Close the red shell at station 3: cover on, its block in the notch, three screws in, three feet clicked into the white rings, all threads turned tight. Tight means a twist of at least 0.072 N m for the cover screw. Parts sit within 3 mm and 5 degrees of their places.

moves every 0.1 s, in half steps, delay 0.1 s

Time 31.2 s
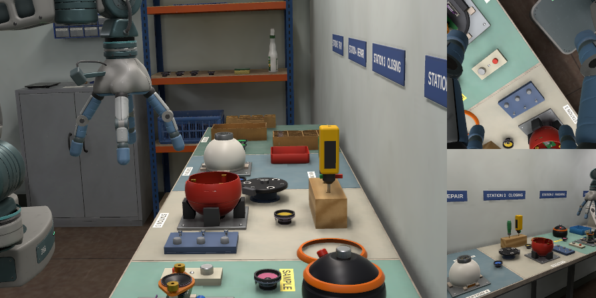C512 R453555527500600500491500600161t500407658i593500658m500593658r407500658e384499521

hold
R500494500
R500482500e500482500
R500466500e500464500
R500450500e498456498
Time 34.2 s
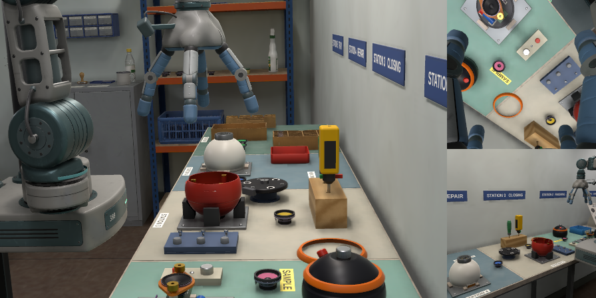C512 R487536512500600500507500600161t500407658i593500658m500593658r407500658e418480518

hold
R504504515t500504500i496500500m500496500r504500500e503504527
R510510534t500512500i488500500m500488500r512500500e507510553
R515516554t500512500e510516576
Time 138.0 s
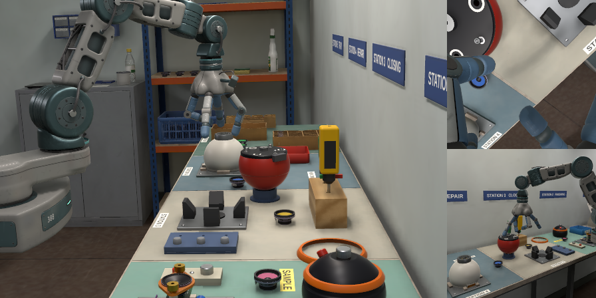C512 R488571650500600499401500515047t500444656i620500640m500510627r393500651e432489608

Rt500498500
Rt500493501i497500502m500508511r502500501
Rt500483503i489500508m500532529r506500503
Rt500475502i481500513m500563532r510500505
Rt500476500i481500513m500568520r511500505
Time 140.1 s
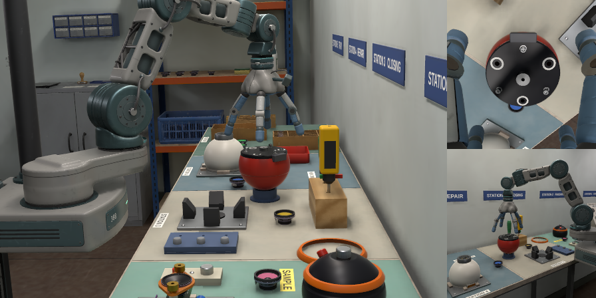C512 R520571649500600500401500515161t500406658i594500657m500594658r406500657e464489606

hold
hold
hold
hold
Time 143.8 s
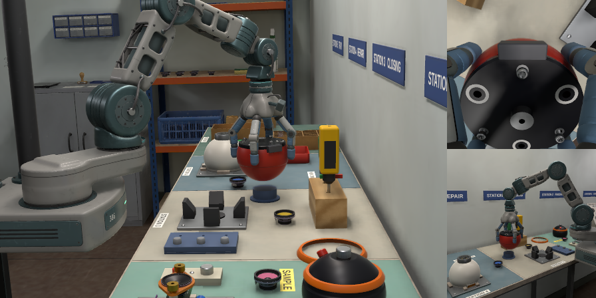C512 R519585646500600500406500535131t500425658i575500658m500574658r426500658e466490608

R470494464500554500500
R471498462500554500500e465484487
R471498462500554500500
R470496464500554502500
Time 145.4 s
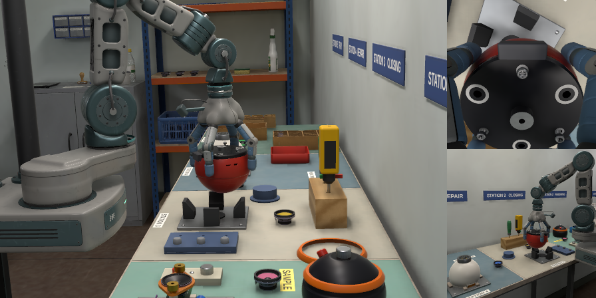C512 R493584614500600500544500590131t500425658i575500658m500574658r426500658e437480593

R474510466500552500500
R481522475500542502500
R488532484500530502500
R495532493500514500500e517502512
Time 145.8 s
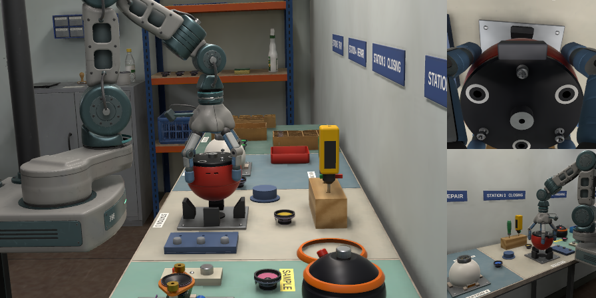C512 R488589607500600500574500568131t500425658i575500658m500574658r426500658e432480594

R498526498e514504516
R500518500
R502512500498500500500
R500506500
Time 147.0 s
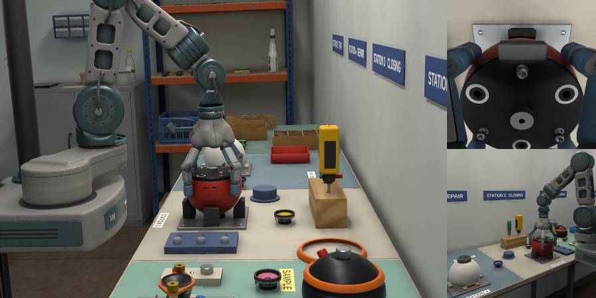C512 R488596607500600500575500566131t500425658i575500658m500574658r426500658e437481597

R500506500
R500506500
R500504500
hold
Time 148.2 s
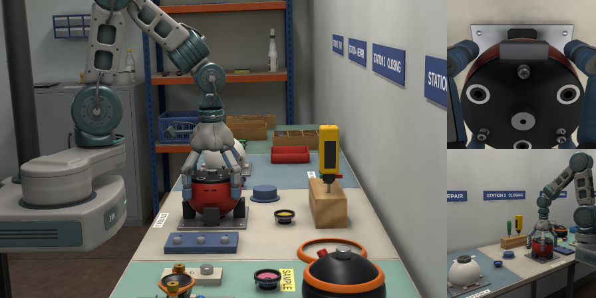C512 R488598607500600500575500566143t500419658i581500658m500580658r420500658e438481597

Rt500498500i502500500m500503500
R500496500
R500484500
R500468500
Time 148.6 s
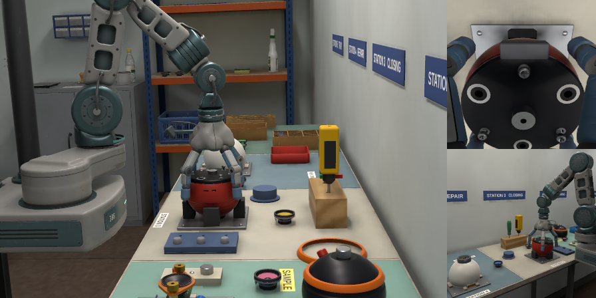C512 R488596607500600500575500566148t500416658i584500658m500584658r417500658e437481597

R498450500
R498440502500498500500
R494442513
R488450529
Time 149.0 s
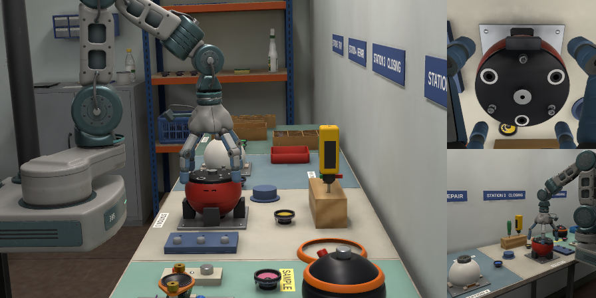C512 R487584608500600500574500567148t500416658i584500658m500584658r416500658e428480596

R480470544e472500510
R477488553
R475498555
R477502549
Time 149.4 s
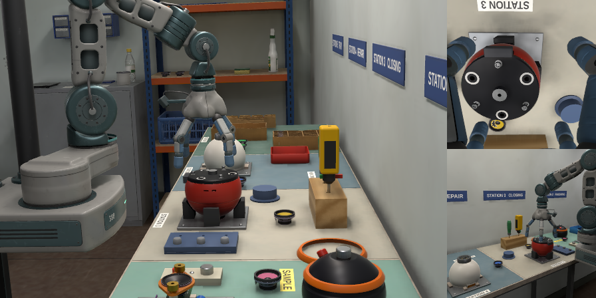C512 R483580619500600500574500567148t500416658i584500658m500584658r416500658e423480598

R480502542
R485504536
R489510525
R492516513
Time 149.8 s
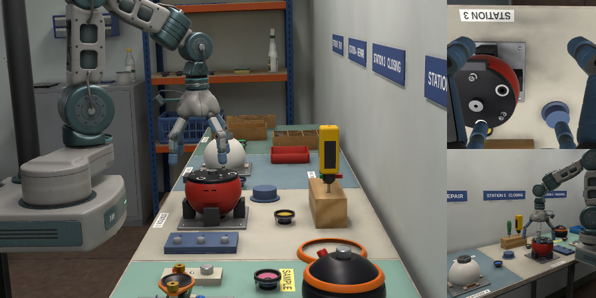C512 R479581626500600500574500567148t500416658i584500658m500584658r416500658e422480599

R497516506
R500512502
R500506500
hold
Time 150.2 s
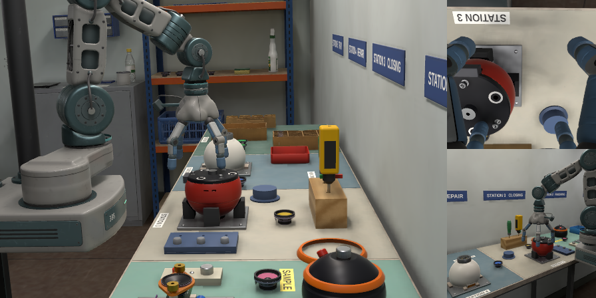C512 R479584627500600500574500567148t500416658i584500658m500584658r416500658e424480601

hold
R500502502
R499504504
R499506504
R500506502
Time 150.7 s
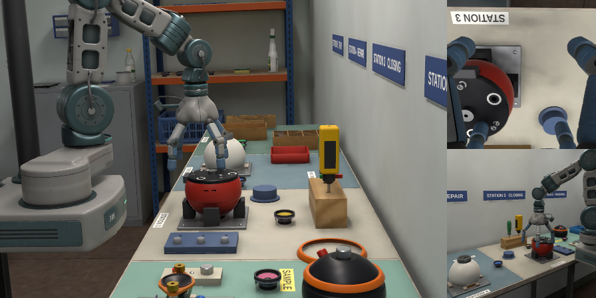C512 R479585628500600500574500567148t500416658i584500658m500584658r416500658e424481601

hold
R502500502
R502500502
R502500502
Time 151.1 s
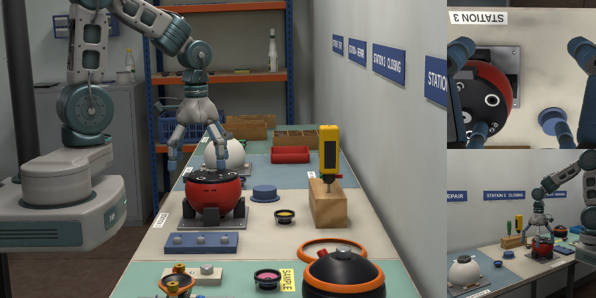C512 R479585628500600500574500567148t500416658i584500658m500584658r416500658e425481601

hold
R500498502
R500498502
R502498502
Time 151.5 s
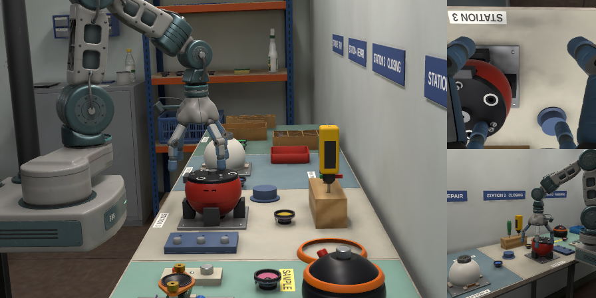C512 R479585629500600500574500567148t500416658i584500658m500584658r416500658e425481601

R502500502
R500500502
R500498502
hold
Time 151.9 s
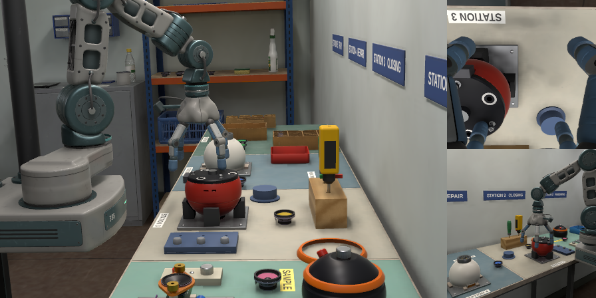C512 R479585630500600500574500567148t500416658i584500658m500584658r416500658e425481602

hold
R500498500
R500498502
hold
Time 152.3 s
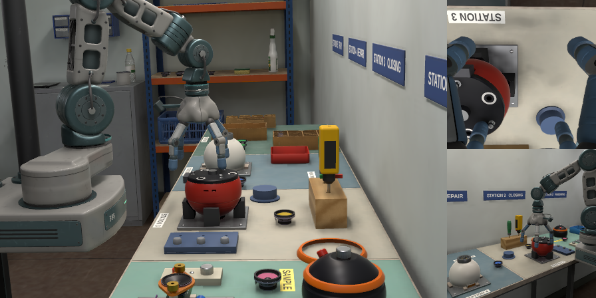C512 R479585630500600500574500567148t500416658i584500658m500584658r416500658e425481602

hold
R502498500
hold
hold
hold
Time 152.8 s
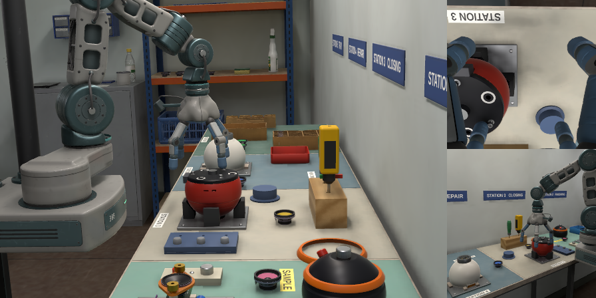C512 R479584630500600500574500567148t500416658i584500658m500584658r416500658e425481602

R498490498t500511500i489500500m500489500r512500500
R499478496
R503468494t500511500i489500500m500489500r511500500
R509462493t500511500i490500500m500489500r511500500
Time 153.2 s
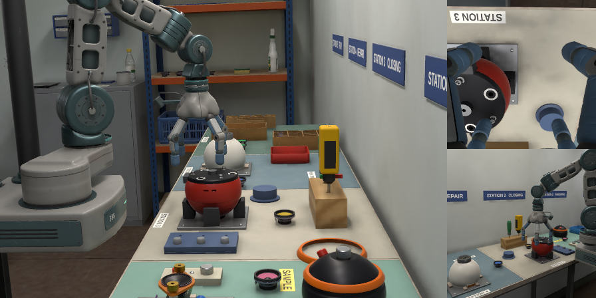C512 R479581629500600500574500567130t500426658i575500658m500575658r426500658e424480601

R523458491500504500500t500511500i489500500m500489500r511500500
R536456487500508500500t500511500i489500500m500489500r511500500
R549456480500508500500t500511500i489500500m500489500r511500500
R560458476500510500500t500511500i489500500m500489500r511500500
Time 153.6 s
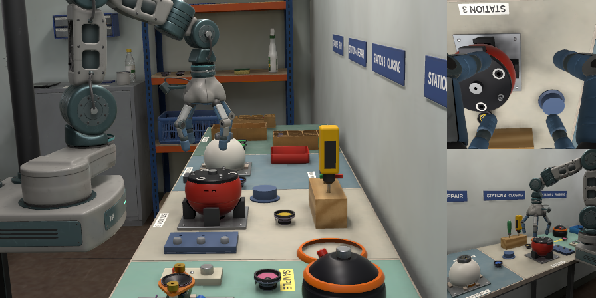C512 R485572627500600500577500564104t500440658i563500658m500562658r438500658e423480599

R566462472500510500500t500512500i489500500m500488500r512500500
R568464473500510500500t500512500i488500500m500488500r512500500
R568468473500510500500t500511500i488500500m500488500r512500500
R568472473500510500500t500506500i493500500m500494500r506500500
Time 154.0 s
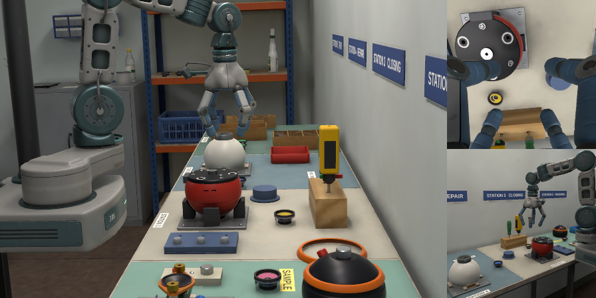C512 R501563620500600500582500557072t500456658i548500658m500547658r454500658e434481598

R570472473500512500500t500503499i494500499m500494499r506500499
R572474473500512500500t500503499i495500499m500495499r505500499e556510501
R572476471500510500500t500506499i491500498m500491498r509500498
R570480471500510500500t500502499i497500499m500497499r503500499
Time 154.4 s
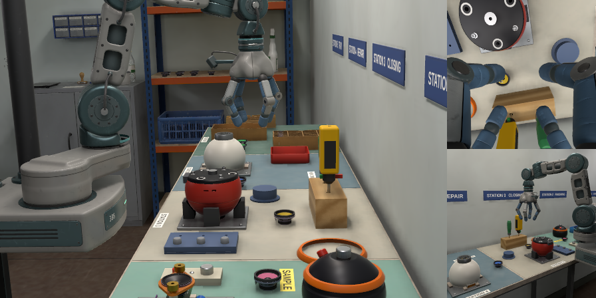C512 R515557615500600500586500551062t500460657i542500657m500541657r459500657e444482598

R573482469500510498500t500498500i500500501m500501500r499500500
R573482469500510498500i502500501m500503501r497500501
R572484471500510500500t500498501
R574486471500510500500
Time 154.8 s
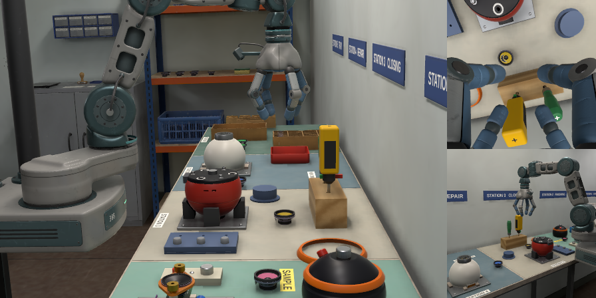C512 R532553608500600500590500543062t500460657i540500658m500540657r460500657e462486595

R574490471500510498500
R570494473500510498500
R562498474500510500500
R555504477500508500500
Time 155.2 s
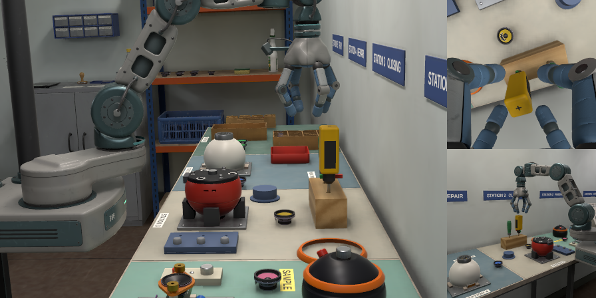C512 R546551602500600500593500537062t500460658i540500658m500541657r460500657e473490592

R545508482500506498500
R534512486500504498500
R521514491
R511514495
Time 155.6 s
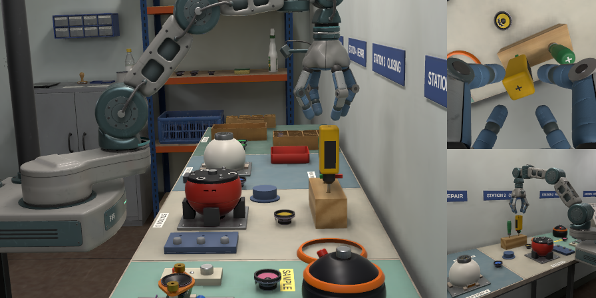C512 R555554598500600500594500533062t500460658i540500658m500541657r460500657e484496589

R502510498
R500504500
hold
hold
R498512498
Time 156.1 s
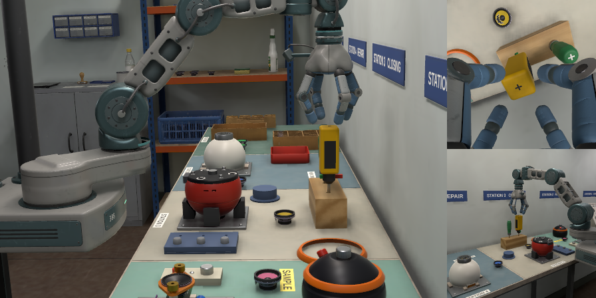C512 R556555598500600500594500534062t500460658i540500658m500541657r460500657e484496589

R499530494
R499546494500498500500
R501558496500496500500
R500568500
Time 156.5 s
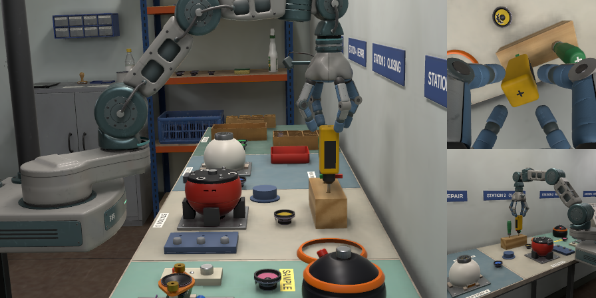C512 R555561597500600500594500534062t500460658i540500658m500541657r460500657e484496589

R498572500
R498566500
R500558500
R500546500
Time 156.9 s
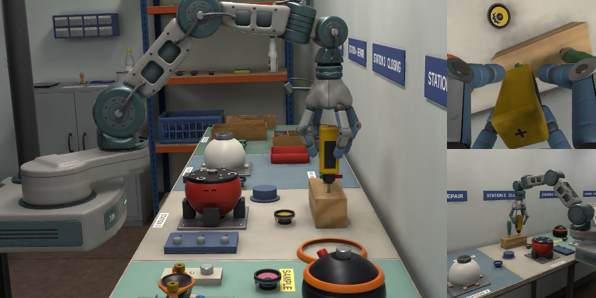C512 R555577597500600500593500535062t500460658i540500658m500541657r460500657e485499590

R500536500
R498526500
R500516500
R500506500
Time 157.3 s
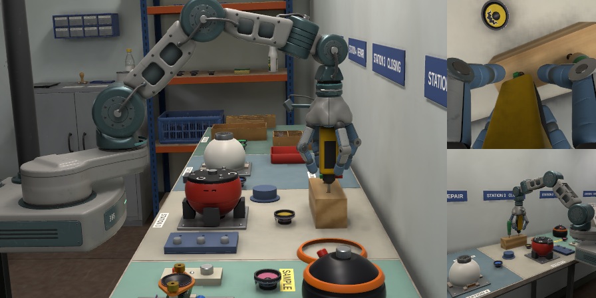C512 R555585597500600500594500535062t500460658i540500658m500541657r460500657e486500590

hold
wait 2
Rt500505500i495500500m500495500r505500500
hold
Rt500505500i495500500r505500500
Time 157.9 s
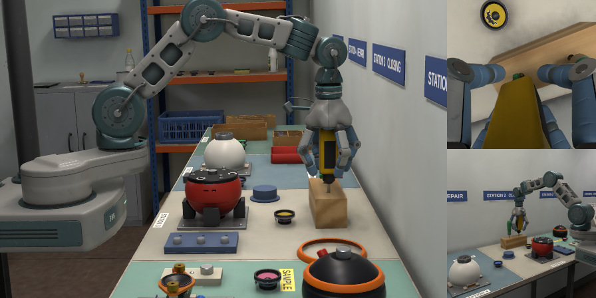C512 R555585597500600500594500535058t500462658i538500658m500539657r462500657e486500590

Rt500505500i495500500m500495500r505500500
Rt500505500i495500500r505500500
Rt500505500i495500500m500495500r505500500
Rt500501500i495500500m500495500r501500500
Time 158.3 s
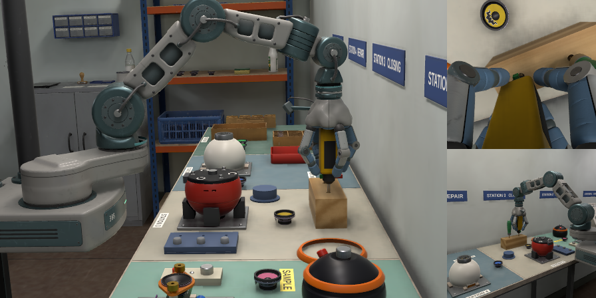C512 R555585597500600500594500535047t500468658i532500658m500533657r467500657e486500590

Ri499500500m500495500r499500500
Rt500507497i491500496m500492497r510500496
Rt500520491i473500487m500475488r528500487
Rt500530485i459500475m500461476r542500476
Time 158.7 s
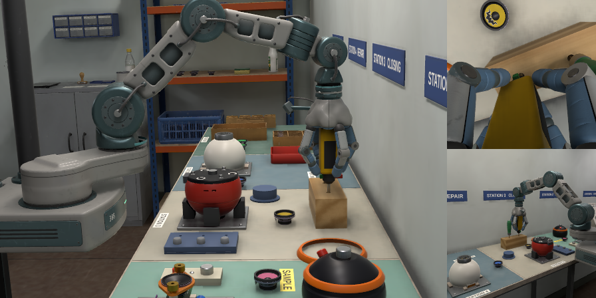C512 R555585597500600500594500535042t500469657i530500657m500530657r469500657e486500590

R500500500t500531483i456500471m500457472r544500472
R500492500
R500480500m500459473e494500503
R500462500
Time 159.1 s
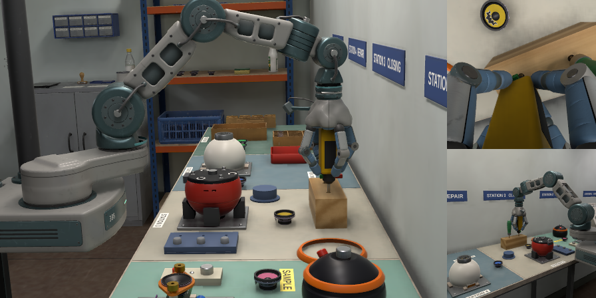C512 R555585597500600500594500535039t500471656i528500657m500529657r471500657e486500590

R500444500
R500424500
R498408500
R480406499
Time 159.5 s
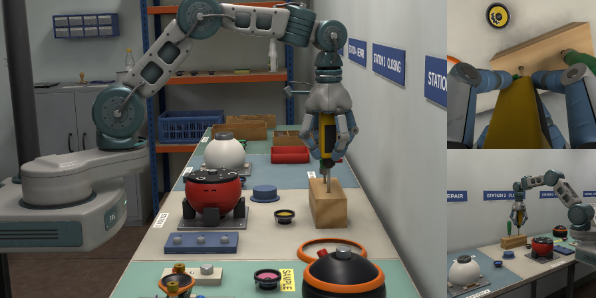C512 R555571597500600500594500535039t500471656i528500657m500529657r471500657e483497589

R452418498
R424434498
R405450500
R395466498
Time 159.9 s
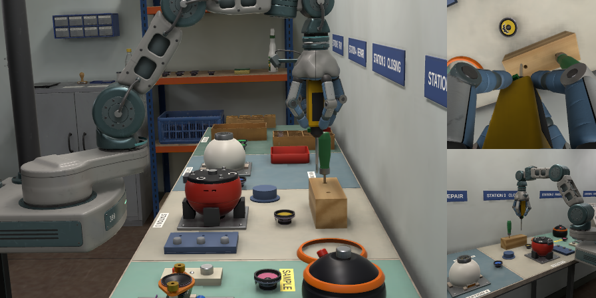C512 R546556597500600500594500535039t500471656i528500657m500529657r471500657e474490589

R393478498e393466512
R391484498e395474514
R391488500
R393494498
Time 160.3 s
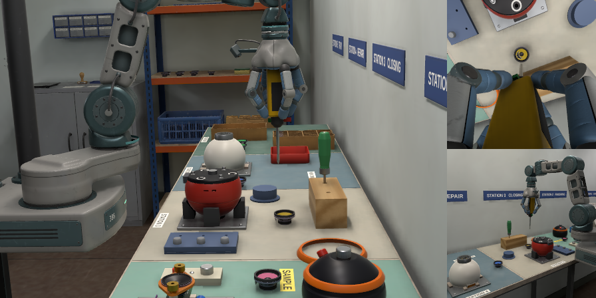C512 R523551597501600500594499535039t500471656i528500657m500529657r471500657e451482592

R398500497
R407504498
R422508498
R446514499
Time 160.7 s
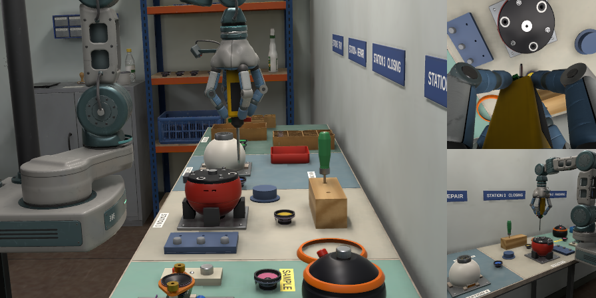C512 R499551597501600500594499535039t500471656i528500657m500529657r471500657e425480593

R470518500
R488516500
hold
hold
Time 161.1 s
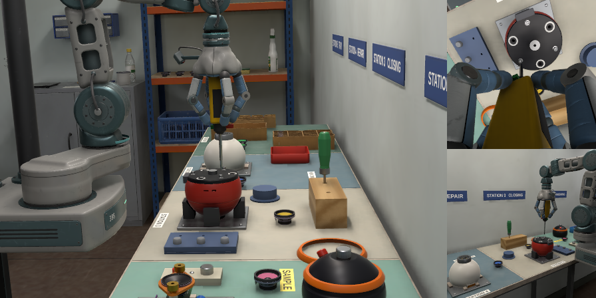C512 R493555597500600500594500535039t500471656i528500657m500529657r471500657e422480593

hold
R498502500
R494508499
R496508499t500529484i458499471m500458472r543499472
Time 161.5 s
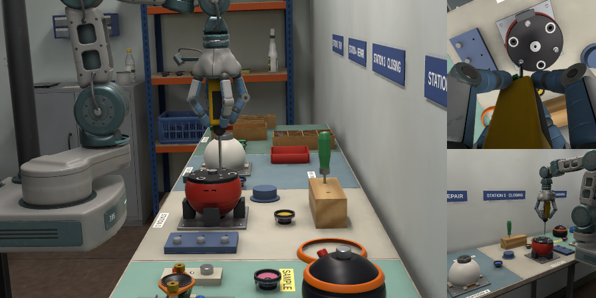C512 R493556597500600500594500535039t500471656i528500657m500529657r471500657e421480593

R498504498
R500506498
R500508500
R497508504
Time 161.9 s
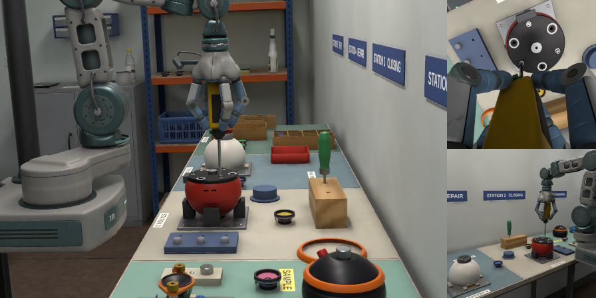C512 R493557597500600500594500535039t500471656i528500657m500529657r471500657e421480593

R493510509
R492516515
R489520519
hold
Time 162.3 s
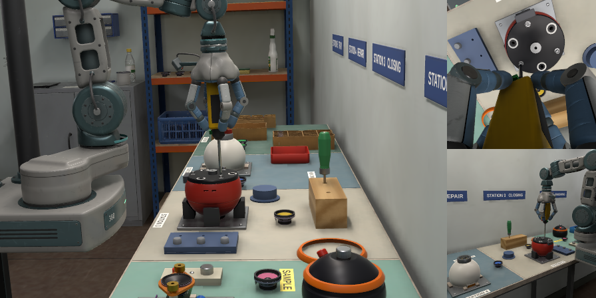C512 R492557598502600498594499534039t500471656i528500656m500529656r470500657e421480593

R492520513
R494520511
hold
R495520509
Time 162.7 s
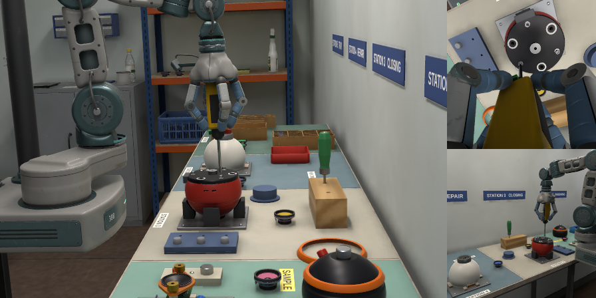C512 R492557598503600496594499534039t500471656i528500656m500529656r470500657e420480594

hold
hold
hold
R495520507
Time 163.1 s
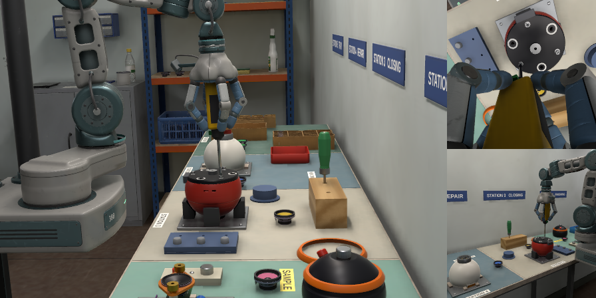C512 R492558598503600496594499534039t500471656i528500656m500529656r470500657e420480594

hold
R495520507
hold
hold
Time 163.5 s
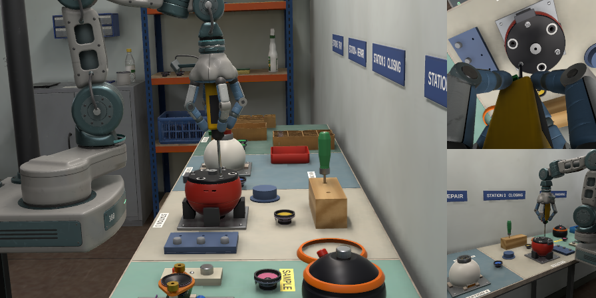C512 R492558598503600496594499535039t500471656i528500656m500529657r470500657e420480594

R495520507
hold
hold
hold
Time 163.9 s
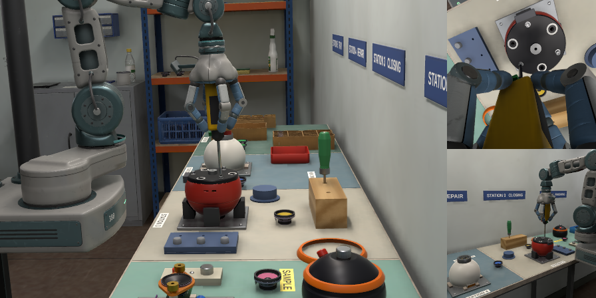C512 R492558598503600496594499535039t500471656i528500656m500529656r470500657e420480594

hold
R498512502
R501506496
hold
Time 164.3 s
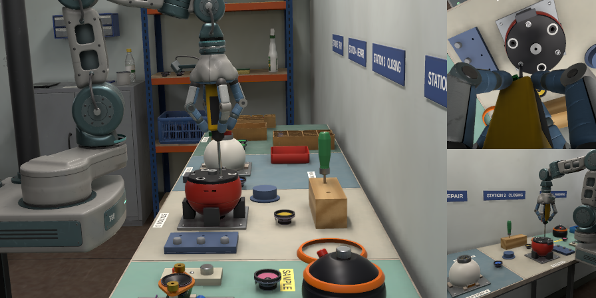C512 R492558598502600496594499535039t500471656i528500656m500529657r470500657e420480594

hold
R498506502
hold
hold
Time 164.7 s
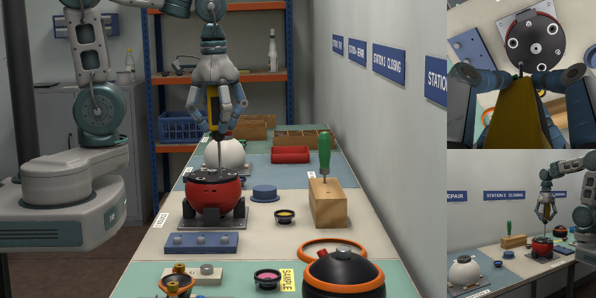C512 R492558597502600498594499535039t500471656i528500656m500529657r470500657e421480594

hold
hold
hold
R497504504
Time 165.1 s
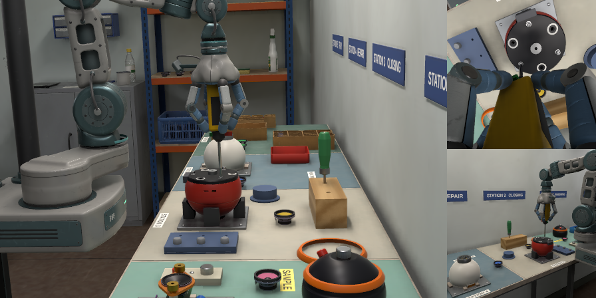C512 R492558597501600498594499535039t500471656i528500656m500529657r470500657e421480593

R497504504506500503500
hold
R496504503504502503500
hold
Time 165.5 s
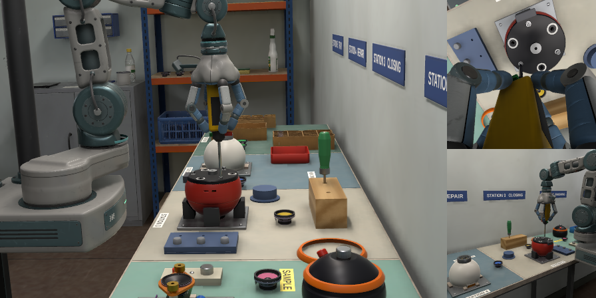C512 R492558597502600498594499534039t500471656i528500656m500529657r470500657e421480593

hold
R497504504
hold
hold
